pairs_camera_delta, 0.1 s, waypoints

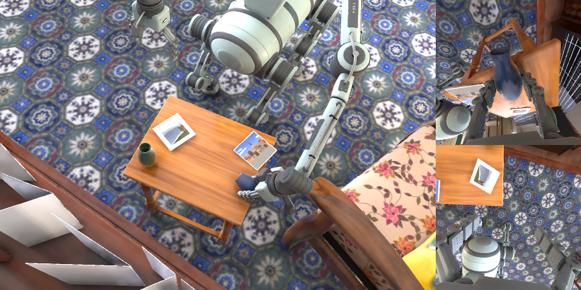R -179 -275 1109, -7 45 89, -83 -52 19, 116. L 95 126 1157, -39 15 91, -63 68 -38, 50. Camera 1565, 7 -45 -89

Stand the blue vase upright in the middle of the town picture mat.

L: position x=+2 y=-11 z=-23 rotation rx=-5.3 ry=+3.2 rz=+0.1 grip=-9
